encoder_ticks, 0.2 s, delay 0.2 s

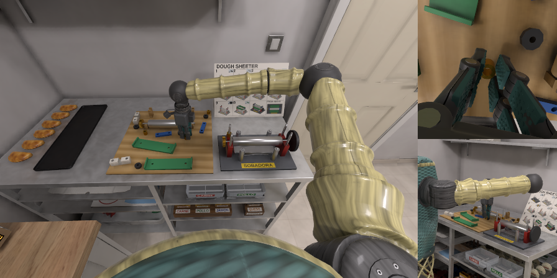R joints 98 39 76 105 -87 -80 5, 731 -114 925, 0 0 -100, 86 -51 0, 16. Torso joints 648. Base. Head -19 45. Camera 128 -26 1498, 66 -23 -71, -32 -95 0
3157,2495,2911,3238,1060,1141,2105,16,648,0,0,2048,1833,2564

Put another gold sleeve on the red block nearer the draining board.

3212,2590,2939,3335,1101,1085,1892,9,648,0,0,2048,1833,2564
